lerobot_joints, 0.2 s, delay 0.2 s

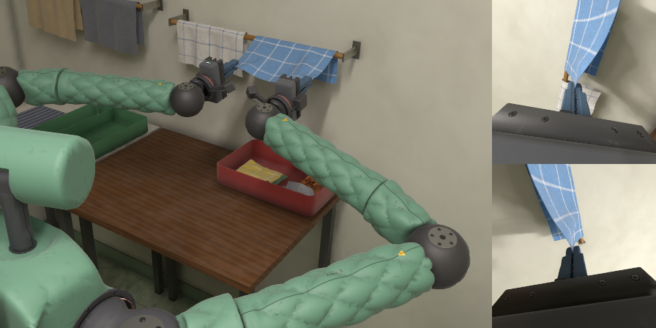R joints 97 38 -81 114 2 -75 -7, 877 -76 389, 98 0 18, -18 0 98, 2. L joints 112 46 -99 116 5 -69 4, 877 153 388, 98 0 17, 17 0 -98, 2. Torso joints 456. Camera -357 -710 903, 73 48 -48, 56 -83 2
{"right_j1.pos": 97.2, "right_j2.pos": 38.1, "right_j3.pos": -81.3, "right_j4.pos": 113.6, "right_j5.pos": 2.0, "right_j6.pos": -75.3, "right_j7.pos": -7.4, "right_grip.pos": 2, "left_j1.pos": 111.7, "left_j2.pos": 45.8, "left_j3.pos": -98.8, "left_j4.pos": 115.7, "left_j5.pos": 5.1, "left_j6.pos": -69.1, "left_j7.pos": 4.5, "left_grip.pos": 2, "t1.pos": 456.3}

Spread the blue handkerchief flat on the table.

{"right_j1.pos": 101.2, "right_j2.pos": 38.3, "right_j3.pos": -78.7, "right_j4.pos": 115.3, "right_j5.pos": 20.3, "right_j6.pos": -80.2, "right_j7.pos": -13.1, "right_grip.pos": 3, "left_j1.pos": 117.5, "left_j2.pos": 46.5, "left_j3.pos": -98.3, "left_j4.pos": 117.5, "left_j5.pos": 24.9, "left_j6.pos": -70.0, "left_j7.pos": -2.6, "left_grip.pos": 3, "t1.pos": 455.7}
